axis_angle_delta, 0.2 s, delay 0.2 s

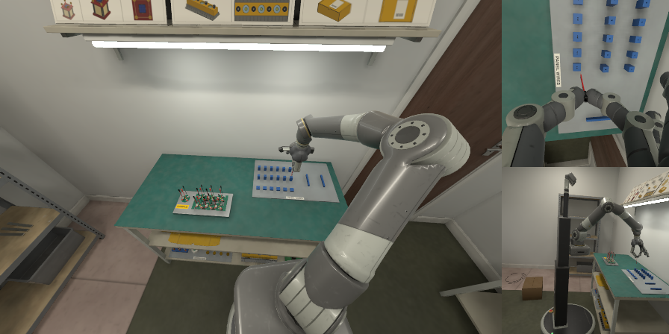R 627 -168 245, 16 -4 -99, 97 -20 17, 0, tips 0 -13 176, 30 100 174, 0 10 178, -30 97 176. Base. Head -7 46. Camera 20 146 897, 69 -9 -72, -12 -99 0

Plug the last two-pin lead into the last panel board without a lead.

position: -0.1 7.0 6.5; rotation: 0.07 1.00 0.07 1.0; gripper: 0.1; thumb: 0.0 1.1 -0.5; index: 0.0 -0.5 0.2; middle: 0.0 -1.8 -0.8; ring: 0.0 -0.1 0.0
base: 0.0 0.0 0.0
